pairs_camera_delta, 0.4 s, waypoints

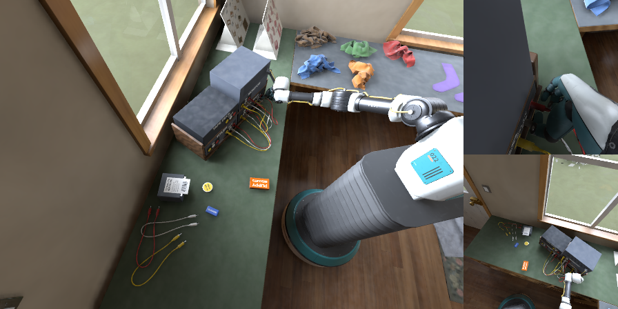R 199 -356 1350, -60 38 70, 56 -43 71, 12, tips 17 28 106, 18 66 108, 6 43 73, -10 41 62, -22 40 56. Base. Camera 1054, 3 -48 -88

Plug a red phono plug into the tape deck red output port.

position x=+22 y=-4 z=-32 rotation rx=+0.9 ry=+1.7 rz=-2.8 grip=-1 index index_x=+0 index_y=+0 index_z=+0 middle middle_x=+0 middle_y=+0 middle_z=+1 ring ring_x=+0 ring_y=+0 ring_z=+3 little little_x=+0 little_y=+0 little_z=+3 | base forward=+0 left=+0 turn_left=+0.0
